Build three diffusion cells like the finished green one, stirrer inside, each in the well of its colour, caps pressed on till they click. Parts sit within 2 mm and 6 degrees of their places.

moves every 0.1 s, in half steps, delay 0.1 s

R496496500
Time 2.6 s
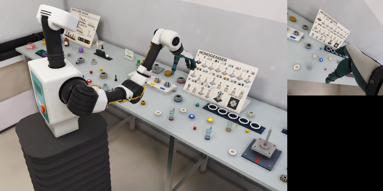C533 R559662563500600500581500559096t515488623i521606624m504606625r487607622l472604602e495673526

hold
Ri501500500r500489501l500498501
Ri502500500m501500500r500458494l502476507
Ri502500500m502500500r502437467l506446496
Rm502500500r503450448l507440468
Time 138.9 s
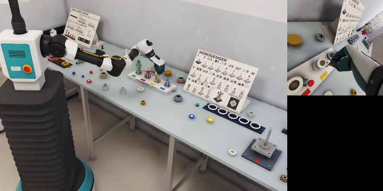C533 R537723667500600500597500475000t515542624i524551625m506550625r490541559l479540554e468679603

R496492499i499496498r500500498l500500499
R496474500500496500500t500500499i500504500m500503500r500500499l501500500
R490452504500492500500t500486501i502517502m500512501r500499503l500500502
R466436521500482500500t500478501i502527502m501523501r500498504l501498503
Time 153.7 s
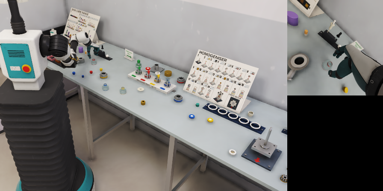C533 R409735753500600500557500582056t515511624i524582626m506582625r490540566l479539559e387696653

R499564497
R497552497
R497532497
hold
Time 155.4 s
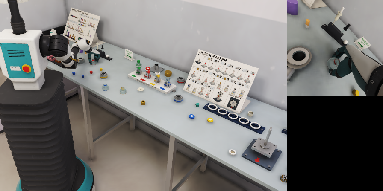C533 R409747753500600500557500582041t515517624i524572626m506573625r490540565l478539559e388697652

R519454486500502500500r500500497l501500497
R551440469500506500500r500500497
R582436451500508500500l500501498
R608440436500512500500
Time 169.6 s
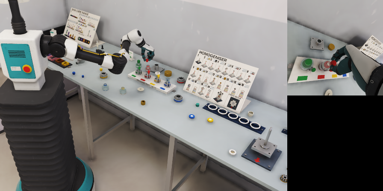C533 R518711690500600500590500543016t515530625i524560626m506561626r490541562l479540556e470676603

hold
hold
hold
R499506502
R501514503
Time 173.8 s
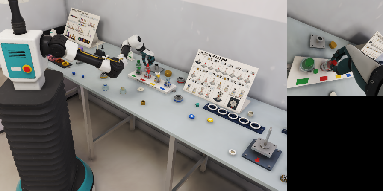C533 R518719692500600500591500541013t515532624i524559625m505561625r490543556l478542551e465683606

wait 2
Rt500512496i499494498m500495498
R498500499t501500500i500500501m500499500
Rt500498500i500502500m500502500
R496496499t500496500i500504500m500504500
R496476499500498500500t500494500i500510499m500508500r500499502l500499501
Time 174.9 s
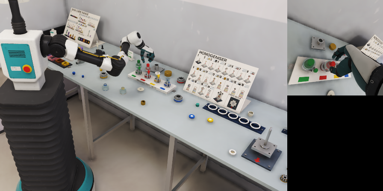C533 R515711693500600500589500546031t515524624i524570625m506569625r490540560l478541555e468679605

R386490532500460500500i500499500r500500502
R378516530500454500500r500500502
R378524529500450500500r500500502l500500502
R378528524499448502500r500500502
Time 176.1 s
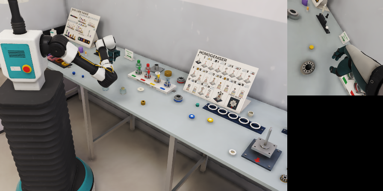C533 R451721703501600500510500600029t515525624i524569626m506569625r490540566l478539560e455698604

R382526493500446500500
R380526488499446502500
R379528486499448502500
R378528481500452500500
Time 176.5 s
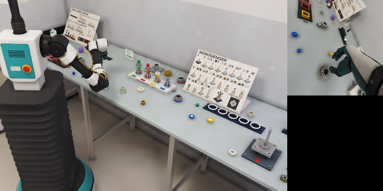C533 R429726702500600500474500597029t515525624i524569626m506569625r490540566l478539560e441710607

R375530478500456500500
R379532475500460500500
R391534476500468500500
R418534478500478500500
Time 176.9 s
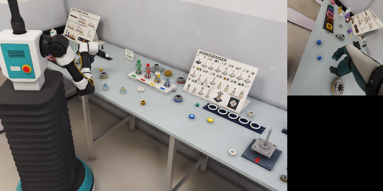C533 R404733697501600500446500584029t515525624i524569626m506569625r490540566l478539560e414722609

R446532485499488502500
R473520491
hold
hold
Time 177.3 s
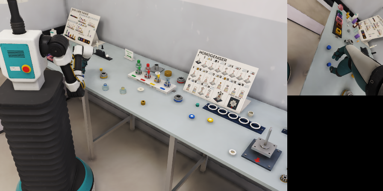C533 R397738695500600500442500581029t515525624i524569626m506569625r490540566l478539560e405724607

R498498499
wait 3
R498498499
hold
hold
R500510500t500502500i500498500m500499500
R500522500t500508498i500495499m500497499r500500498l501500498
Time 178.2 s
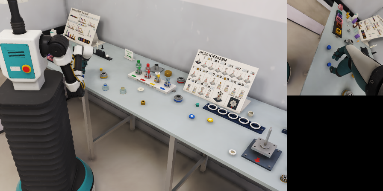C533 R397738695500600500442500581029t515525624i524569626m506569625r490540566l478539560e405724607

R500536500t500503500i500498500m500499500r500500499l501500500
R498542499t500508498i499496499m500496499r500500498l501500498
R498538499t500499500i500499500m500500501r500500501l500500501
R498526499t500496501i500502500m500500501
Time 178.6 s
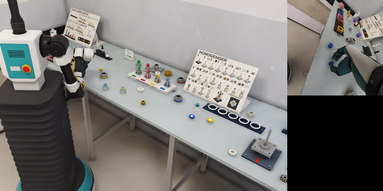C533 R397744696500600500442500581021t515530623i523565625m506567625r490540565l479539559e405724605

R498512499l500500501
R498504499
hold
hold
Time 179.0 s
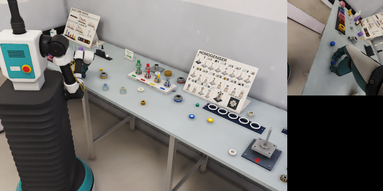C533 R397748696500600500442500581025t515528624i523567625m506567625r490540566l479539560e404725603

Rt500504500i500496500m500495500
hold
Rt500505500i500496500m500495500
Rt500504500i500496500m500495500
Rt500504500i500496500m500495500
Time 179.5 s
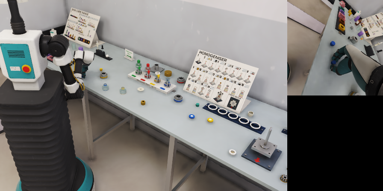C533 R397748695500600500442500581017t515530624i523563625m506561625r490540566l479539560e404725603

Rt500505500i500496500m500495500
Rt500505500i500496500m500495500
Rt500501500i500495500m500494500
Rt500504499i500499500m500499499
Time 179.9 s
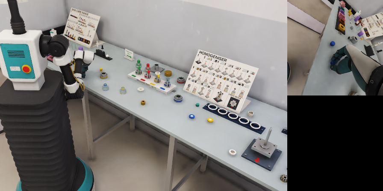C533 R397748695500600500442500581010t515532625i524559626m506556626r490540566l479539560e404725603

Rt500506498m500499498r500500498l500500498
R499490502500502500500m500500499
R499472504500504500500t500507498i500498499m500497499r500500497l501500497
R500448515501514498500t500506499i499496499r500501498l501501498
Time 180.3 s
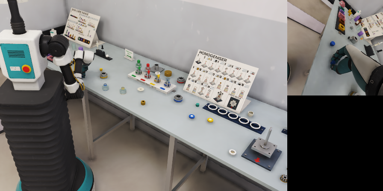C533 R397747696500600500443500582010t515533624i524559626m507557626r490540564l478539558e404725603

R503434531501526498500
R505426547500542500500
R507426557500552500500
R508428559500558500500
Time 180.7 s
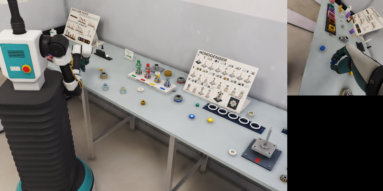C533 R398736702500600500459500591009t515533625i524559626m507556626r490541562l479540556e400724610

R509428562501558498500
R509430562501556498500
R508430561501554498500
R508436555500546500500
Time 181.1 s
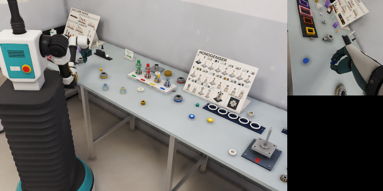C533 R401721715500600500500500600009t515533625i524559626m507556625r490541562l479540556e388717628

R505446545500534500500
R506460533501520498500
R500478515
R499490504501502498500
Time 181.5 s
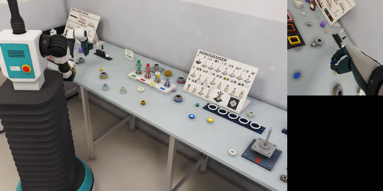C533 R402714722500600500516500599009t515533625i524559626m507556625r490541562l479540556e385712635

hold
hold
hold
B499497497
B497492492
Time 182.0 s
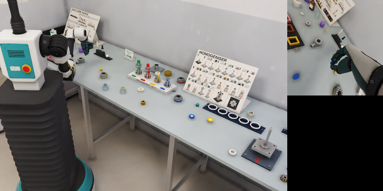C533 R402714722500600500516500599009t515533625i524559626m507556625r490541562l479540556e385711636

B495485486
B493479480
B491472474
B490468469
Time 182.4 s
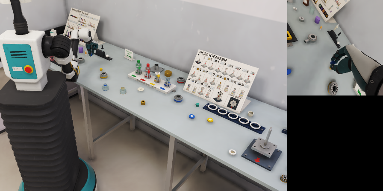C533 R417714717500600500521500598009t515533625i524559626m507556625r490541562l479540556e396712631

B488463465
B486459461
B484454457
B483452454
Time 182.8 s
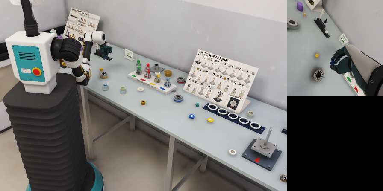C533 R443714705500600500530500595009t515533625i524559626m507556625r490541562l479540556e411712624

B483451453
B482450452
B482450451
R494496499 B482449451
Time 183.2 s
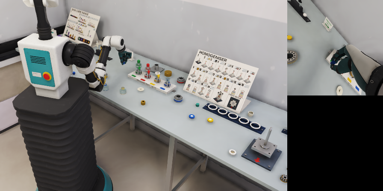C533 R479714683500600500543500590009t515533625i524559626m507556625r490541562l479540556e436712608

B483451452
B484453455
B485456458
B486459462
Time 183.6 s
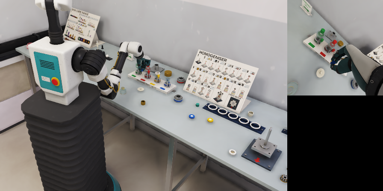C533 R511714658500600500555500584009t515533625i524559626m507556625r490541562l479540556e458711588

B487463465
B489468469
B492474475
B494480481
